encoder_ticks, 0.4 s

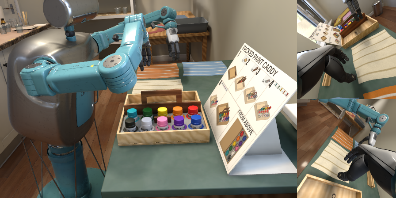R joints 113 15 -70 107 94 -72 12, 422 81 170, 0 1 -100, 11 99 1, 46, tips 15 16 124, 21 78 125, 4 78 125. L joints 117 71 -82 99 119 -77 -38, 523 313 141, 0 0 -100, -39 92 0, 52, tips 15 -13 125, 22 -80 126, 4 -80 126. Torso joints 136. Base. Camera 653 -979 518, -19 89 -42, 98 17 -7
3334,2213,1251,3269,3122,1233,2181,46,15,16,124,21,78,125,4,78,125,3380,2859,1111,3169,3397,1175,1617,52,15,-13,125,22,-80,126,4,-80,126,136,0,0,2048

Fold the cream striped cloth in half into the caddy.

3309,2096,1207,3243,3063,1276,2199,47,15,16,124,21,77,125,4,78,125,3348,2775,1075,3147,3419,1219,1535,46,15,-16,125,21,-78,125,4,-78,125,136,0,0,2048
